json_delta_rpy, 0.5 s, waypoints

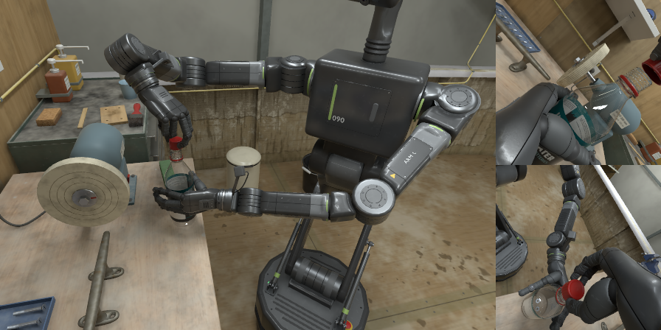R 436 -346 1151, 0 0 -100, -5 100 0, 26, tips 15 25 124, 24 66 125, 5 66 125, -10 43 56, -22 42 51. L 435 -368 1005, -21 -98 0, -98 21 2, 96, tips 15 12 123, 21 -106 124, 4 -106 125, -13 -107 122, -28 -104 102. Camera 917 142 1535, -72 -41 -56, -52 85 4

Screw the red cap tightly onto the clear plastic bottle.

{"right": {"position": {"x": 0.0, "y": -0.1, "z": 0.0}, "grip": 0.12, "thumb": {"thumb_x": 1.9, "thumb_y": 27.0, "thumb_z": -9.0}, "index": {"index_x": -2.5, "index_y": -16.0, "index_z": -5.0}, "middle": {"middle_x": 0.0, "middle_y": -12.1, "middle_z": -5.0}, "ring": {"ring_x": -0.3, "ring_y": -0.5, "ring_z": 0.0}, "little": {"little_x": 0.6, "little_y": -0.8, "little_z": 0.3}}, "left": {"position": {"x": -0.4, "y": -2.5, "z": -0.2}, "grip": 0.88, "thumb": {"thumb_x": 0.2, "thumb_y": -9.9, "thumb_z": 0.8}, "index": {"index_x": -0.1, "index_y": 9.5, "index_z": 0.9}, "middle": {"middle_x": 0.1, "middle_y": 9.5, "middle_z": 0.0}, "ring": {"ring_x": 0.1, "ring_y": 10.1, "ring_z": 0.0}, "little": {"little_x": 0.0, "little_y": 6.2, "little_z": 3.3}}}
